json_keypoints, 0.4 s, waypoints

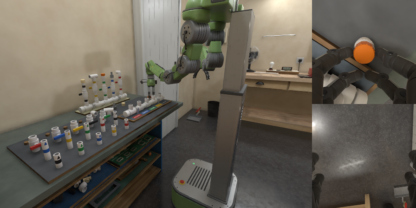R 261 -543 164, 0 0 -100, 99 -16 0, 126, tips 18 -74 147, 18 74 147, -18 74 147, -18 -74 147. L 521 -28 58, 0 0 -100, 59 -81 0, 30, tips 19 22 147, 18 -24 147, -18 -9 142, -18 9 142. Base. Camera -232 1053 417, 52 -80 -31, -84 -54 -2
{"right": {"points": [261.1, -542.4, 283.7, 188.9, -531.0, 163.7, 333.1, -554.8, 163.7], "thumb": [18.4, -73.8, 146.7], "index": [18.4, 73.7, 146.7], "middle": [-18.4, 73.7, 146.7], "ring": [-18.4, -73.7, 146.7]}, "left": {"points": [520.9, -29.0, 177.7, 535.6, -48.7, 57.7, 506.3, -8.2, 57.8], "thumb": [18.9, 22.3, 146.7], "index": [18.4, -23.6, 146.9], "middle": [-18.4, -9.1, 142.2], "ring": [-18.4, 9.0, 142.2]}, "base": [0.0, 0.0, 0.000]}

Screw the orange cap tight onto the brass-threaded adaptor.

{"right": {"points": [260.8, -542.4, 284.1, 188.6, -531.1, 164.1, 332.7, -554.9, 164.1], "middle": [-18.4, 73.6, 146.7]}, "left": {"points": [525.4, -33.1, 178.1, 549.8, -51.1, 58.0, 500.1, -13.8, 58.3], "thumb": [18.9, 28.8, 146.5], "index": [18.4, -29.0, 146.7], "middle": [-18.4, -27.9, 146.0], "ring": [-18.4, 27.8, 146.0]}, "base": [-0.1, 0.1, 0.000]}
